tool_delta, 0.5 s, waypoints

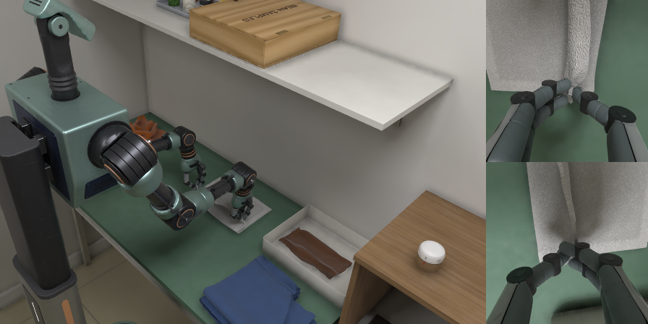R 39 1185 1317, 0 98 20, 70 -14 70, 0, tips 0 -5 145, 12 -1 144, -12 8 147. L -140 1186 1498, 20 98 0, -70 14 -70, 1, tips 0 14 146, 12 -3 147, -12 -6 146. Base. Camera 1243, 2 58 81, 100 -4 0

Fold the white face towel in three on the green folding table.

R497520522495500499500t500517490i500493497m500484493 L496480521505500500499t500482491i500514494m500512494 B500500500
